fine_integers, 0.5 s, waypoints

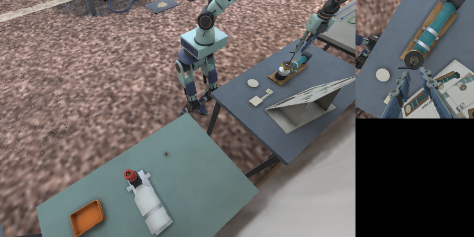R 515 324 1072, 0 -1 -100, 63 77 -1, 26. Base. Camera 780 -755 1690, -43 29 -86, 59 81 -2
51538,32404,107159,-10563,-29568,155,2596,0,0,0

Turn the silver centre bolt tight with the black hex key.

51670,33524,107121,7740,-30351,28,2600,11,-23,1
